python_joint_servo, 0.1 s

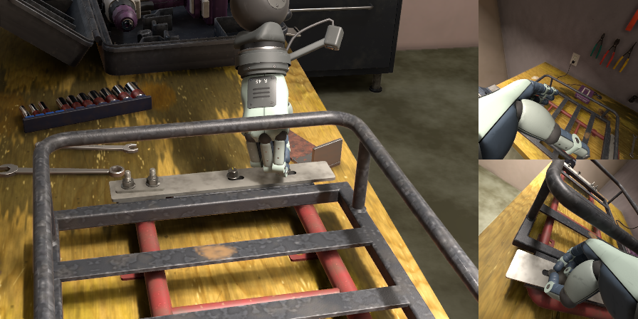R joints 133 14 5 97 -21 -23 -41, 527 -139 976, -20 7 -98, 68 73 -9, 0, tips 14 30 90, 16 46 92, 5 36 61, -8 34 54. L joints 158 49 66 103 57 -16 31, 517 160 1351, 33 -78 -53, -86 -48 17, 81, tips 13 10 103, 18 -89 104, 3 -89 105, -11 -90 102. Torso joints 756. Camera 1046 505 1470, -50 -71 -50, -83 56 2
right.servo_j([2.316, 0.237, 0.082, 1.686, -0.364, -0.398, -0.710])
right.gripper.move(0.000)
right.move_thumb(0.014, 0.030, 0.090)
right.move_index(0.016, 0.046, 0.092)
right.move_middle(0.005, 0.036, 0.061)
right.move_ring(-0.008, 0.034, 0.054)
left.servo_j([2.753, 0.852, 1.146, 1.793, 0.989, -0.271, 0.533])
left.gripper.move(0.081)
left.move_thumb(0.013, 0.010, 0.103)
left.move_index(0.018, -0.089, 0.104)
left.move_middle(0.003, -0.089, 0.105)
left.move_ring(-0.011, -0.090, 0.102)
torso.move(0.756)

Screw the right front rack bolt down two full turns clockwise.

right.servo_j([2.339, 0.236, 0.084, 1.730, -0.332, -0.339, -0.657])
right.move_thumb(0.015, 0.035, 0.088)
right.move_index(0.017, 0.040, 0.089)
right.move_middle(0.005, 0.036, 0.060)
right.move_ring(-0.008, 0.034, 0.053)
left.servo_j([2.754, 0.853, 1.146, 1.794, 0.990, -0.271, 0.534])
